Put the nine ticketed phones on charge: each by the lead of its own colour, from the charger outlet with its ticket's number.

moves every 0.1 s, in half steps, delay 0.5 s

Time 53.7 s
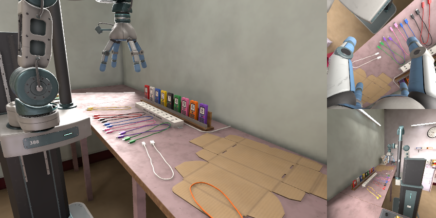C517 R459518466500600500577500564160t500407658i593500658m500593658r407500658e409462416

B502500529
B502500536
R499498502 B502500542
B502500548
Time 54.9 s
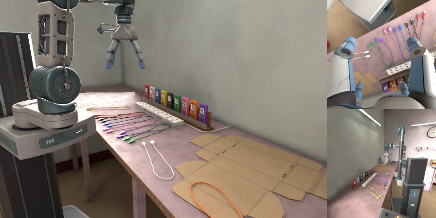C517 R455518487500600500558500582160t500407658i593500658m500593658r407500658e420462425

B504500582
B505500583
B505500583
R500500500 B505500583
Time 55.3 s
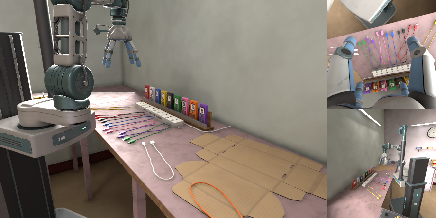C517 R446518504500600500539500592160t500407658i593500658m500593658r407500658e425462436

B504500582
B504500580
B504500578
B505500575
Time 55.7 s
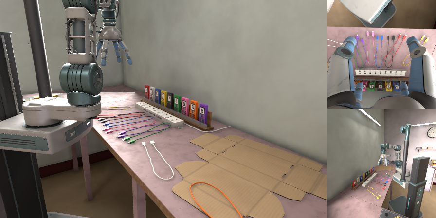C517 R431518521500600500515500599160t500407658i593500658m500593658r407500658e428462450

B504500571
B504500567
B504500563
B503500558
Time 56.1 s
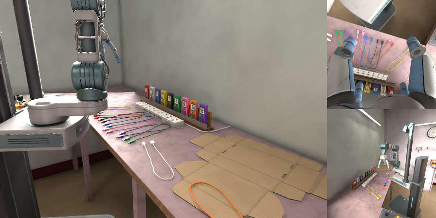C517 R412518534500600500489500599160t500407658i593500658m500593658r407500658e427462464

B503500553
B503500546
B502500540
B502500533
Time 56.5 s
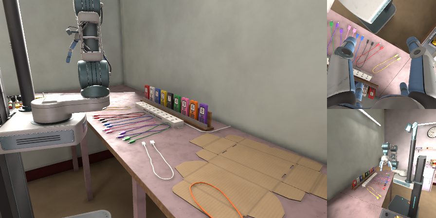C517 R394518541500600500468500595160t500407658i593500658m500593658r407500658e423462476

R501500498 B502500527
B501500520
B501500513
R500500500 B501500506
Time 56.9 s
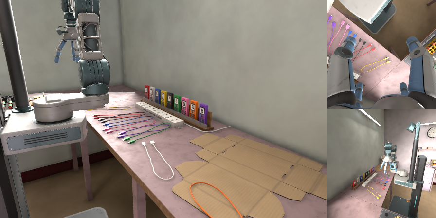C517 R379518543500600500452500588160t500407658i593500658m500593658r407500658e419462485

hold
hold
hold
R516498501502504501500t500508500i492500500m500492500r508500500 B500500500
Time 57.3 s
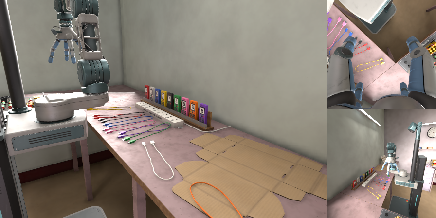C517 R371518544500600500445500584160t500407658i593500658m500593658r407500658e416462488

R535498502504508499500t500512500i488500500m500488500r512500500
R562498502507512498500t500511500i489500500m500489500r511500500e514530481
R586500505509516497500t500511499i490500499m500490499r510500499e517540478
R609502506512522495500t500511500i489500500m500489500r511500500
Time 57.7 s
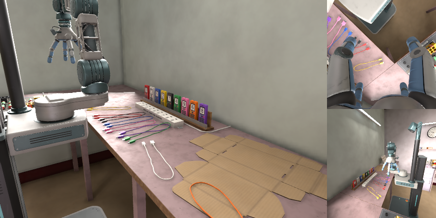C517 R370518544500600500444500583160t500407658i593500658m500593658r407500658e415462489

R613500507511524497500t500511500i489500500m500489500r511500500
R608500508511524497500t500512500i488500500m500489500r511500500
R609500506510522495500t500511500i489500500m500489500r511500500
R611498506511524493500t500511500i489500500m500489500r511500500
